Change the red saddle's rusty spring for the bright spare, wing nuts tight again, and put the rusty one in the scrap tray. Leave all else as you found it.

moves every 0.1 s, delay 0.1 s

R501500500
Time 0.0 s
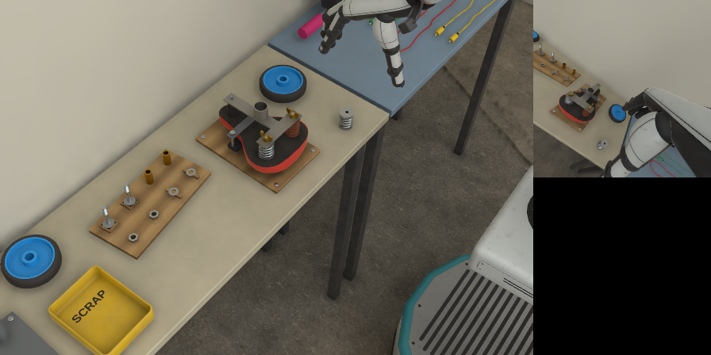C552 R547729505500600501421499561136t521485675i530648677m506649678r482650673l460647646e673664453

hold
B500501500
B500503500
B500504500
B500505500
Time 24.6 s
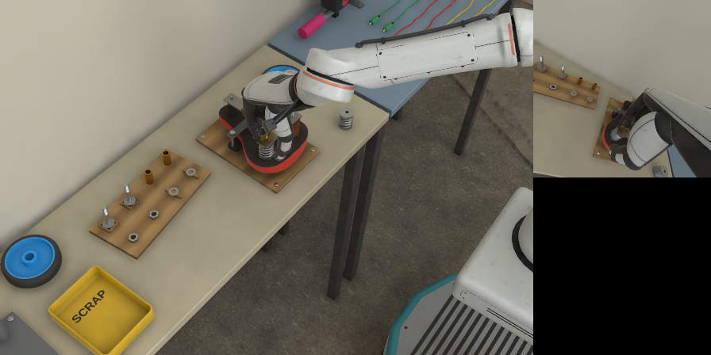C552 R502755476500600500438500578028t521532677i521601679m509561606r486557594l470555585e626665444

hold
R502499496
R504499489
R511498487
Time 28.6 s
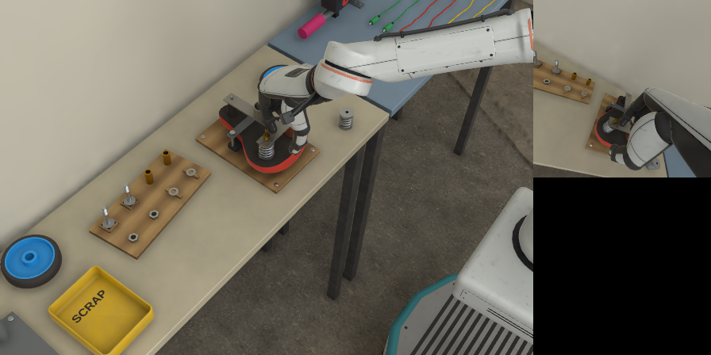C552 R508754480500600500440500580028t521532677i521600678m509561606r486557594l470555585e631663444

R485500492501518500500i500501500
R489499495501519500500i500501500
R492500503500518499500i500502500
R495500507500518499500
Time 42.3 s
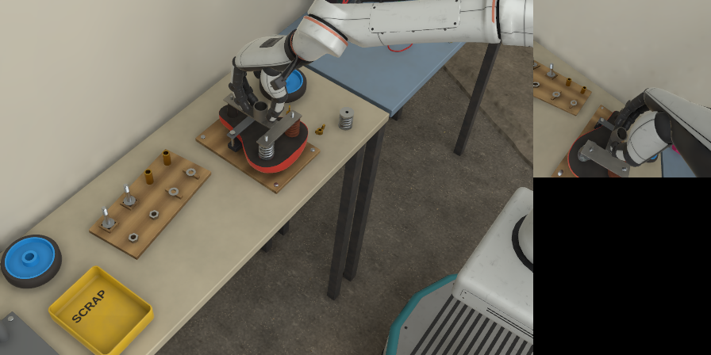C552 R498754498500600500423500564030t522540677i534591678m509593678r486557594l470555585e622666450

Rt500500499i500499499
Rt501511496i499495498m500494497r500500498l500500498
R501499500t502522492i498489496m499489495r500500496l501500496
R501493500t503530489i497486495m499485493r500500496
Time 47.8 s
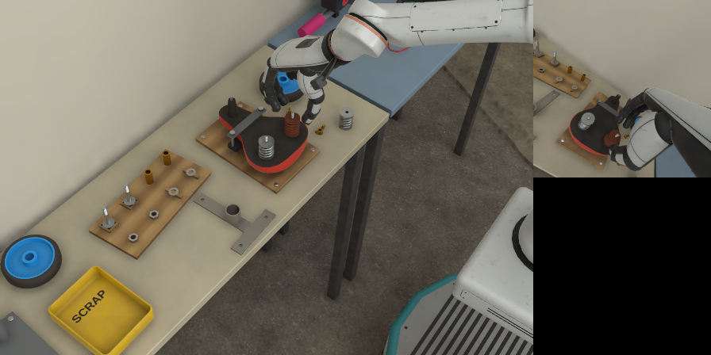C552 R515756498500600499423501563048t521532676i534601678m509601678r486557594l470555585e636663446

R501520499
R501510499
R501503500
hold
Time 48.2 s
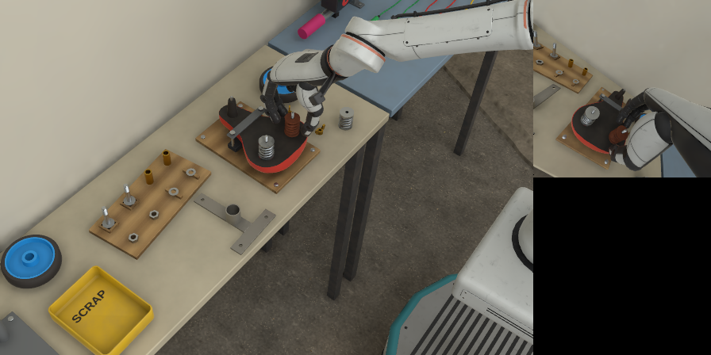C552 R514763498500600500423500564048t521532676i534601678m509601678r486557594l470555585e634663447

hold
R501500500t500502500i500498500m500497500
R501501500t500507500i500492500m500492500
R501501500t500511500i500489500m500488500
Rt500510500i500489500m500488500
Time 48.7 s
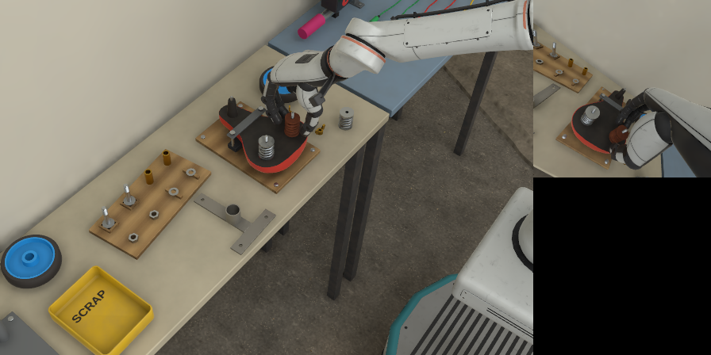C552 R515764498500600500423500564038t521536676i534596678m509596678r486557594l470555585e634663447

Rt500509500i500489500m500490500
Rt500497500i500495500m500500499
R501500500t500502499i499500499m500497498
R501499500t501510497i499498498m499494497r500501497l500501497
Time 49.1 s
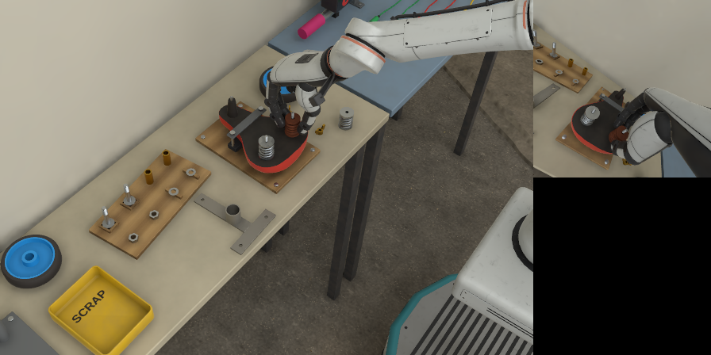C552 R514764498500600500423500564026t521541677i534587679m509589678r486557594l470555585e633663447

R502489500t502517496i499495498m499491497r500500496l501500496
R501477500t501512497i499495499m500493498r500500496l501501496
R501468500t500512497i499494499m500492498r500500496l501501496
R499466498t500512497i499494498m500492497r500500496
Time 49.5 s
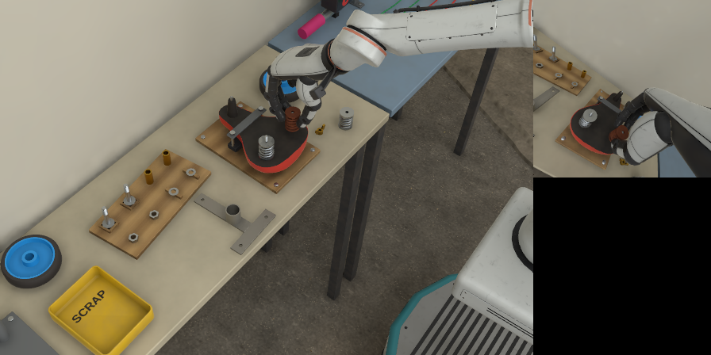C552 R515758498500600500423500564023t522544676i534588678m509589678r486557590l470556580e635663446

R493470490500497500500t500514496i499493498m500491496r500500496l500501497
R485477479500494500500t500516496m500490496r500501496l500501497
R476486469500493500500t501516495r499501496l500501497
R471494463500493500500r499501496l500501497
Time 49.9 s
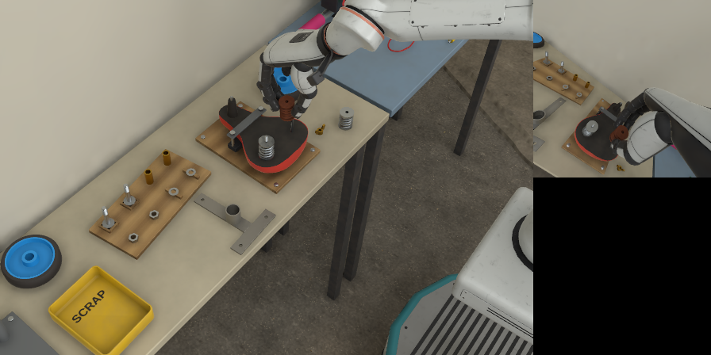C552 R510746492500600500420499560022t522543676i534586678m509588678r486557584l470558576e637663445

R469499460499492500500l500501497
R469500459499492500500r500502498
R468501459499492500500
R470503461499493501500
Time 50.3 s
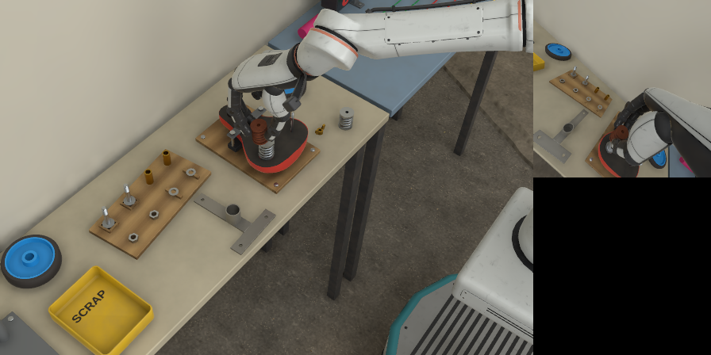C552 R496746474501600501413500550022t522544676i534587678m509588678r486559581l469559573e628664445

R470504461499493501500t500515496r499502498
R469505460500492501500
R470508461500492501500
R470509461499492501500
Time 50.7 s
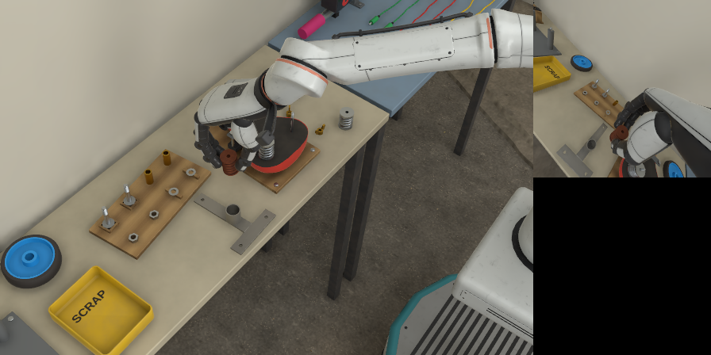C552 R482748457501600501408501540022t522544676i534587678m509588678r485561580l469559572e617667444

R470510462499492502500
R470510462499493502500
R470511461499493501500
R470511462499492501500
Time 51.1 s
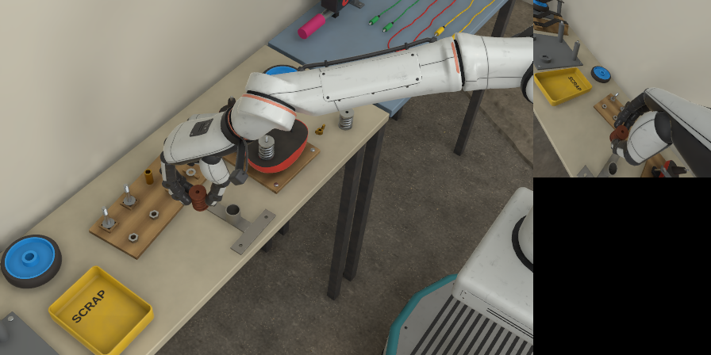C552 R469753439501600501404501529022t522544676i534587678m509588678r485561580l469559572e605672440

R470511462499492501500
R470510461499493502500
R470510461499493502500
R470511462499492502500
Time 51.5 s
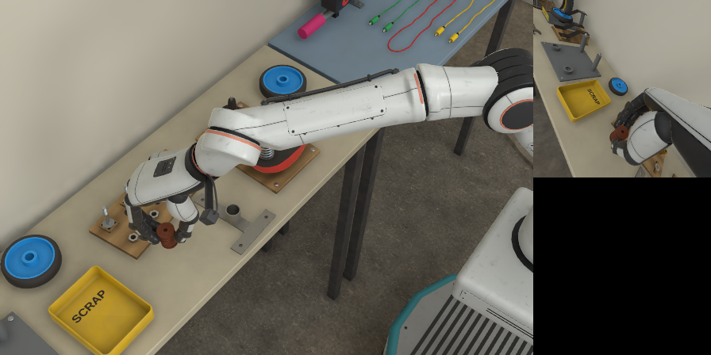C552 R455758422501600501402501518022t522544676i534587678m509588678r485561579l469559572e592681435

R470511462499492501500
R470510463499493501500
R473509465499493502500
R475508470499494502500
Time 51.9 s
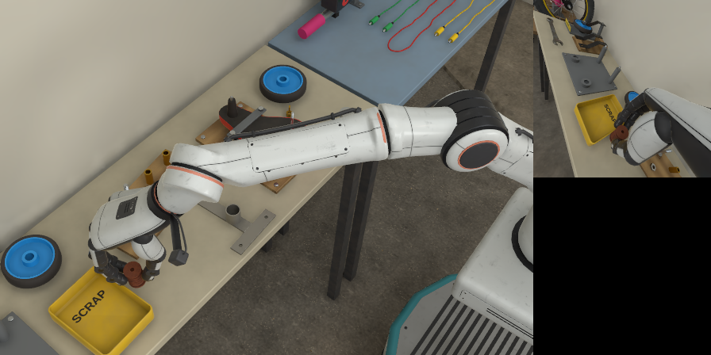C552 R442763405502600501400502507022t522544676i534587678m509588678r485561579l469559572e578696429

R480506475499495502500
R485505482499496501500
R492502490
R497500496
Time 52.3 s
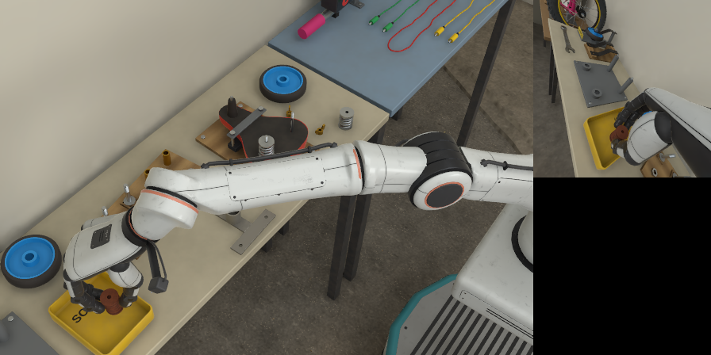C552 R434766395501600500400501500022t522544676i534587678m509588678r485561579l469559572e567714424

hold
hold
R501499500500500501500t499515496
hold
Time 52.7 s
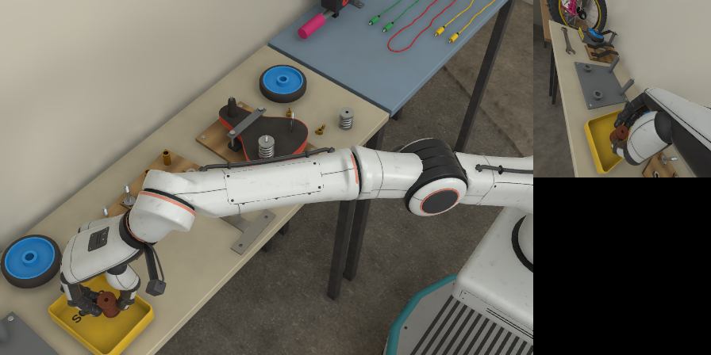C552 R433766394500600500400500500022t522544676i534587678m509588678r485561579l469559572e566717424

hold
R502498501
R502498501
hold
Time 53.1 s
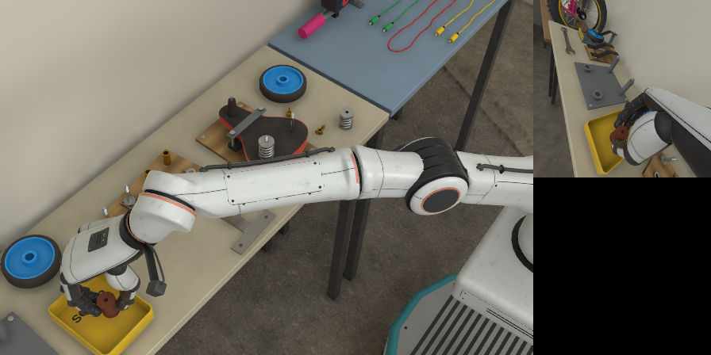C552 R433766394500600500400500500022t521543676i534586678m509588678r485561579l469559572e566717424

hold
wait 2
R503498501
hold
R502498500
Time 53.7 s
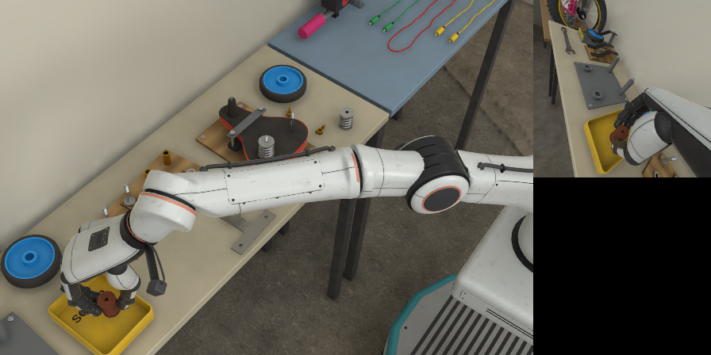C552 R434766395500600500400500500022t521543676i534586678m509588678r485561579l469559572e567716424

hold
R502501500
R501508500
R501515500
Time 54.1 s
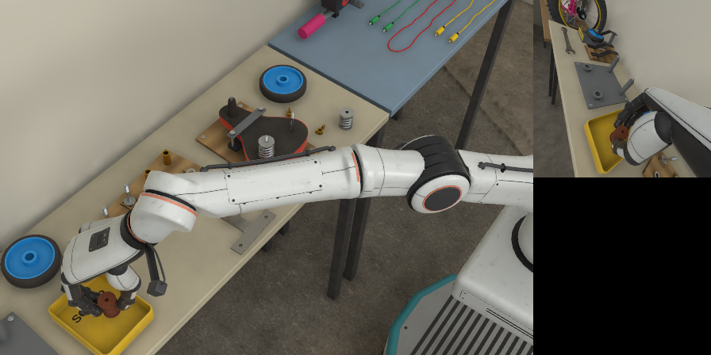C552 R434767394500600500400500500022t521543676i534586678m509588678r485561579l469559572e567716424

R502520500
R502517500
R501513500
R501508500
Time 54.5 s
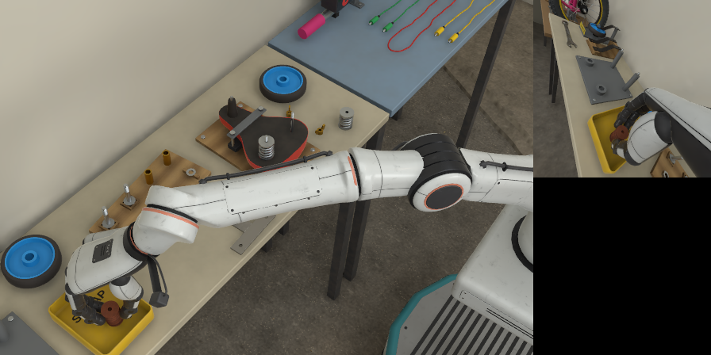C552 R433775394500600500400500500022t521543676i534586678m509588678r485561579l469559572e567715424

hold
hold
R502503500t500514496i499495498m499491496
Rt500506498i499498499m500496498
R502503500t500499500i500501500m500501500
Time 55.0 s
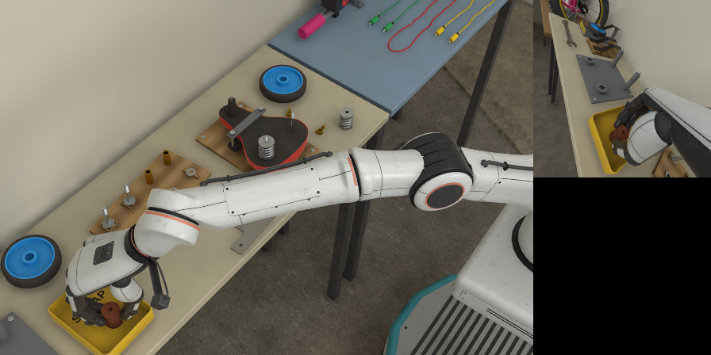C552 R433776394499600500400499500022t521543676i534586677m509588678r485561579l469559572e567714424

hold
Rt500499500i500502500m500502500
R502498501t500498500i500503500m500502500
R502490501t500496500i500504500m500504500
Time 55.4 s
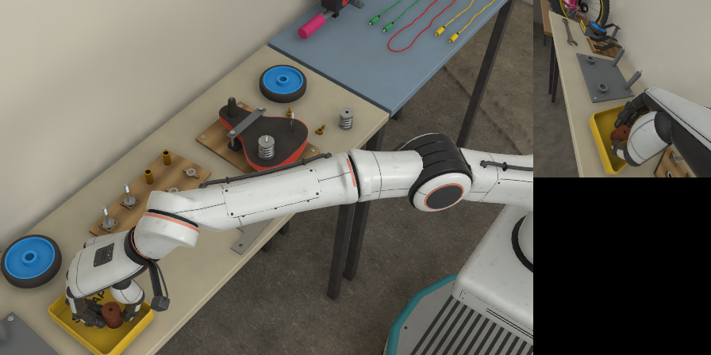C552 R433778394500600500400500500027t521541676i534588677m509590678r485561579l469559572e567715424

R502481500t500491500i500511500m500510500r500500504l501498505
R502475501t501489501i500514501m500513500r500498505l500498504
R504475503500501500500t501492501r501497510l500497508
R511478511500503500500m500504500r501499506
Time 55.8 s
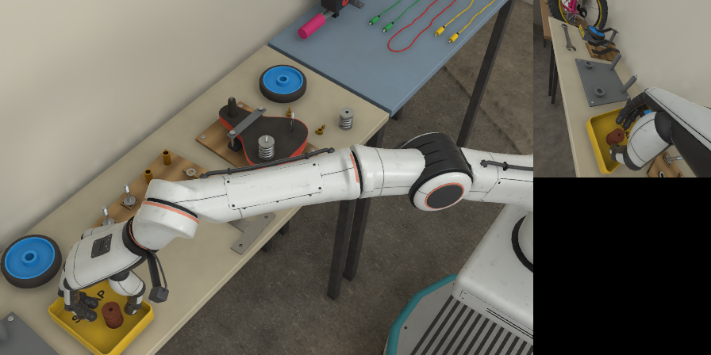C552 R434770395500600500400500500049t521531677i534601678m509602678r486559584l469557576e567714424

R519480519500504500500t500499500r500500505l501500504
R526482527500504500500r499500503l501500502
R531486532500505499500r500499504l501500502
R534489535500505499500l501500502
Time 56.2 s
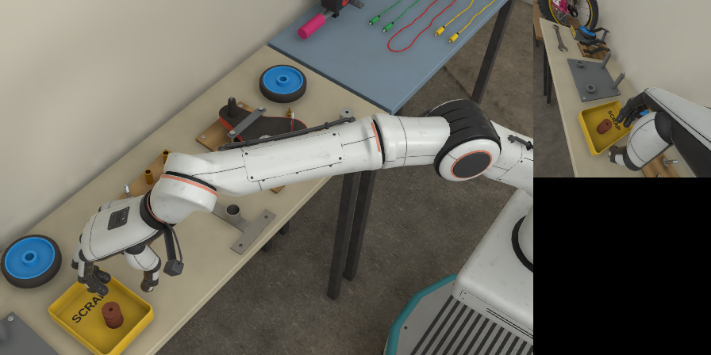C552 R442762404499600500400499506053t521529677i534603678m509604678r486558591l469556582e575700427

R535489536501505499500r500499502l501500502
R536488538501506499500
R535489537501506499500l500500501
R535489538501505499500
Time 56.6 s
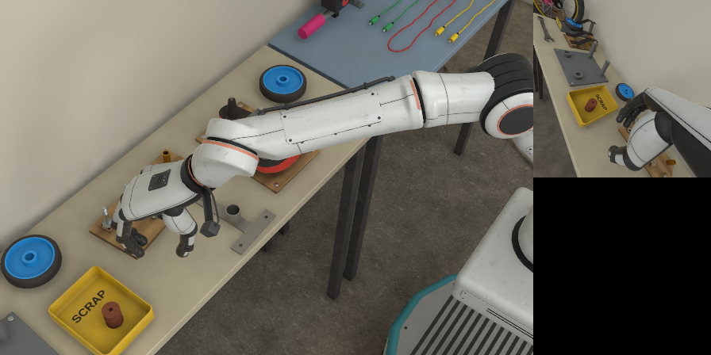C552 R457758420499600499401499514053t521529677i534603678m509604678r486557594l470556584e590683434

R536489537500505499500
R536488538500505499500
R535488538501505499500
R535488537501506498500
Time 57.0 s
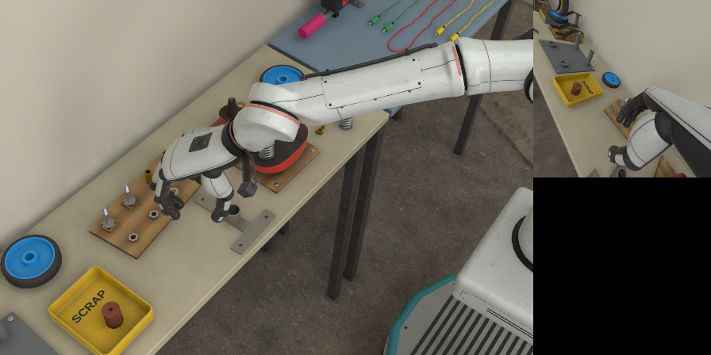C552 R472753436499600499402499522053t521529677i534603678m509604678r486557594l470556585e605672440

R535489537501506498500
R536489538501505499500
R536491538500505499500
R535492539500505499500
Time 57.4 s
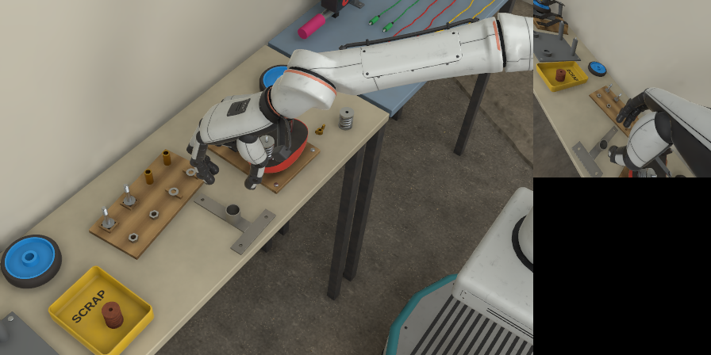C552 R487749452499600500404499530053t521529677i534603678m509604678r486557594l470556585e620666443

R535494539501505498500
R535495538501506498500
R536496538501506499500
R536497539500505499500
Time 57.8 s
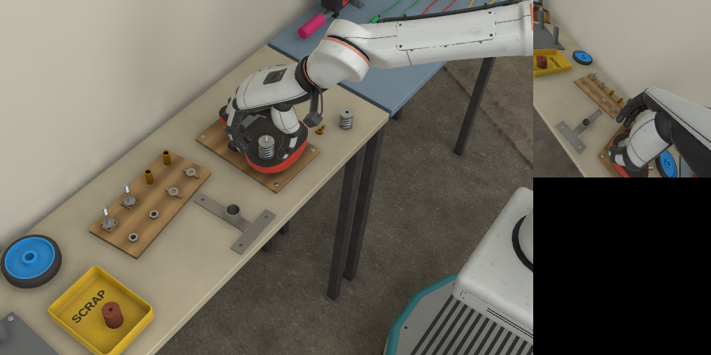C552 R502747469499600500407499538053t521529677i534604678m509604678r486557594l470556585e633663444

R535498539500505499500
R535499539501505499500
R536498539501505499500
R536498539501506499500
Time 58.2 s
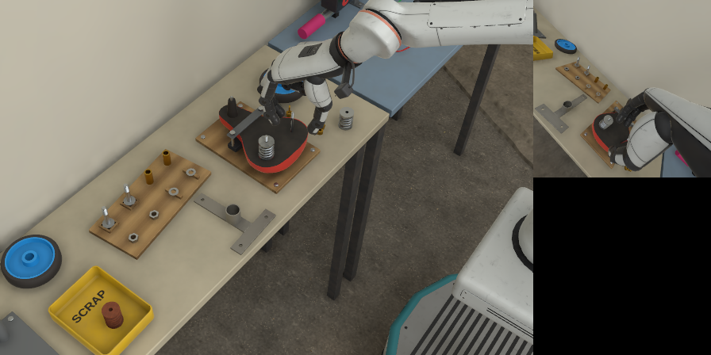C552 R517747486499600499410499544053t521529677i534603678m509604678r486557594l470556585e643662443

R536499539500506499500
R535500539500505499500
R535502539501505499500
R534508537501506499500
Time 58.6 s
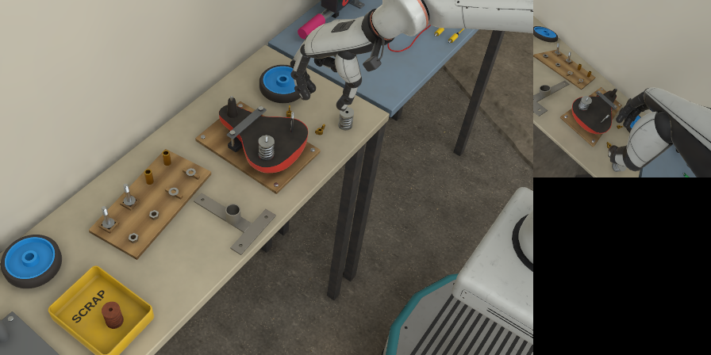C552 R532747503499600499414500552053t521529677i534604678m509604678r486557594l470556585e650662440

R530520532501507499500
R523532526501507499500
R515541516501507499500
R507539507501505499500
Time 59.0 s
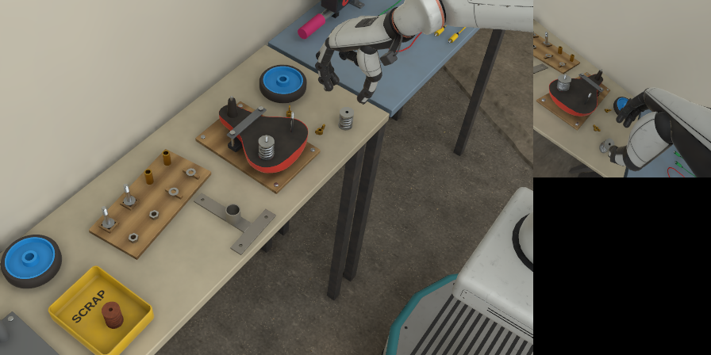C552 R544758515499600499420500560053t521529677i534604678m509604678r486557594l470556585e651662438

R502530502501503499500
R500518501501502499500
R500508500
R500502500
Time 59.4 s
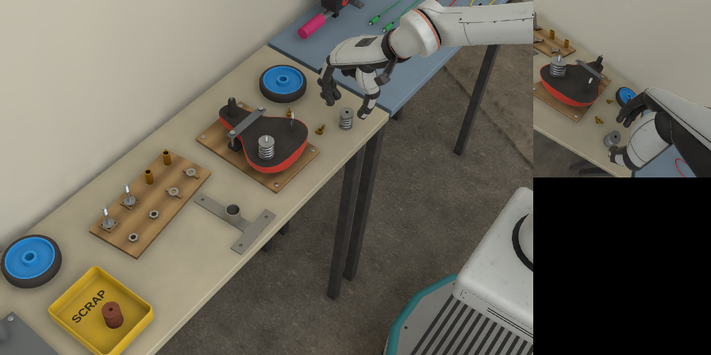C552 R545769516500600500423501564053t521529677i534604678m509604678r486557594l470556585e647662442

hold
hold
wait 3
R500500500
R499500500
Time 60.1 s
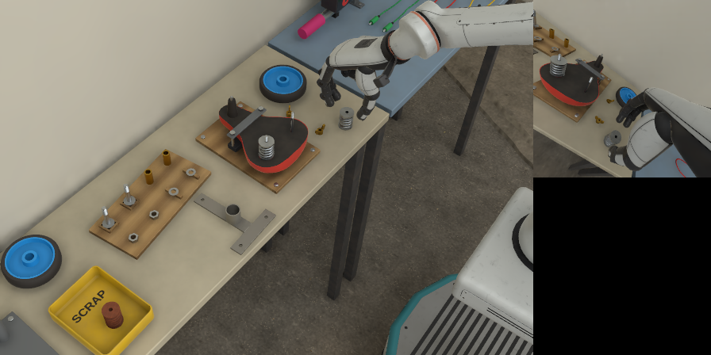C552 R545770516500600500423500563053t521529677i534604678m509604678r486557594l470556585e647662442

hold
hold
hold
R501506499t500506500i500494500m500495500
R502513499
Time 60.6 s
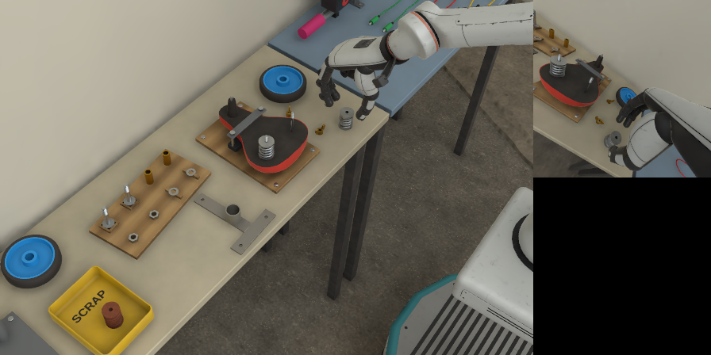C552 R544770516500600500423500563053t521529677i534604678m509604678r486557594l470556585e646662442

R502517499t500505500i500494500m500495500
R502516499t500504500i500494500m500495500
R502515498t500504500i500494500m500495500
R502514499t500504500i500494500m500495500
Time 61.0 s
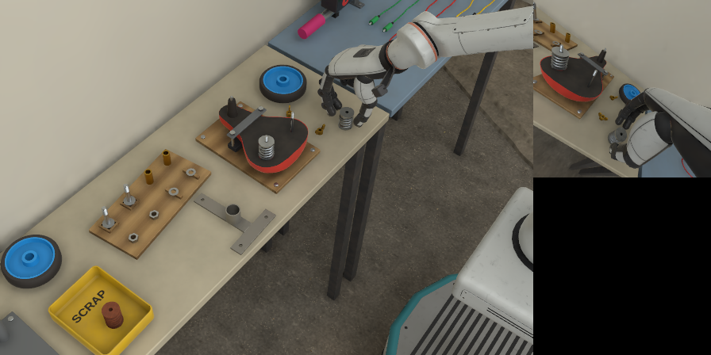C552 R545776516501600500423501563040t522535677i534596678m509598678r486557594l470556585e644662444

R502509499t500505500i500494500m500495500
R501502500500501501500t500505500i500494500m500495500
Rt500505500i500494500m500495500
R501499500500500500500t499505500i500494500m500495500
